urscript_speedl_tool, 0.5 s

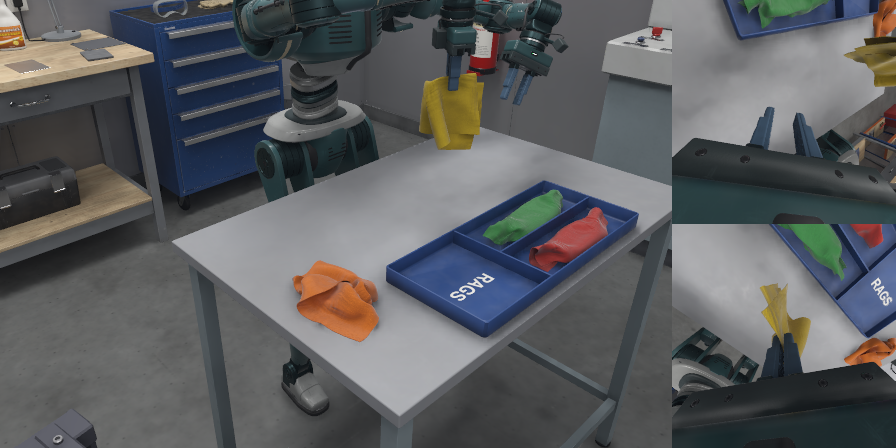R 235 378 1254, 0 100 1, 14 1 -99, 3. L 413 466 1428, -36 86 -36, -88 -44 -17, 28. Base. Camera 665, -1 49 87, 100 2 0

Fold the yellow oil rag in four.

speedl(in_tool([0.001, 0.005, -0.039, 0.00, 0.00, -0.25]), a=5) # right
rq_move(254) # right
speedl(in_tool([0.028, 0.028, 0.002, -0.18, 0.27, 0.41]), a=5) # left
rq_move(190) # left
set_base([0.000, 0.000, 0.000])
